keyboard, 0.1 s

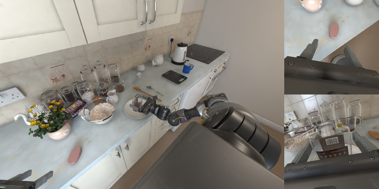R -40 565 560, -84 0 54, 54 0 84, 110. L -380 492 106, 3 77 64, 100 -1 -4, 72. Camera 654, 0 67 74, 100 0 0

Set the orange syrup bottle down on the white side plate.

R> d9 r2 s6
